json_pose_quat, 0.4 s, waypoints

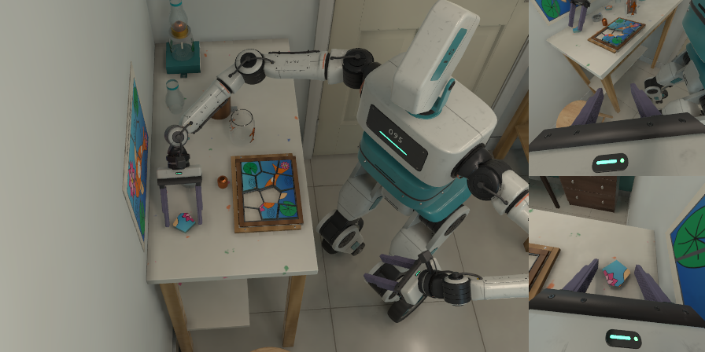R 644 -309 825, 40 60 -69, 83 -56 0, 86. L 337 183 907, 13 -75 -64, -99 -17 0, 65. Base. Camera 1032 508 2433, -35 -41 -84, -77 63 2
{"right": {"position": [0.644, -0.309, 0.825], "rotation": [0.185, -0.812, -0.433, -0.344], "gripper": 0.086}, "left": {"position": [0.337, 0.183, 0.907], "rotation": [0.273, 0.694, -0.584, 0.321], "gripper": 0.065}, "base": [0.000, 0.000, 0.000]}

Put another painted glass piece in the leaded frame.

{"right": {"position": [0.644, -0.309, 0.824], "rotation": [0.184, -0.813, -0.431, -0.345]}}
